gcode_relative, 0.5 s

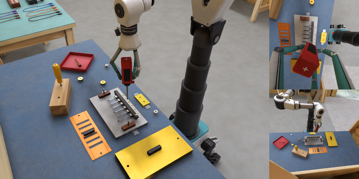R 437 -14 208, -2 3 -100, -85 52 3, 23, tips 0 -44 198, 4 4 199, -3 4 199. Base. Camera 884 591 808, -45 -59 -67, -79 61 0

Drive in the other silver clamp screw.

G91 G1 X5.5 Y44.2 Z-26.2 A0.0 B0.0 C0.0 S60.3
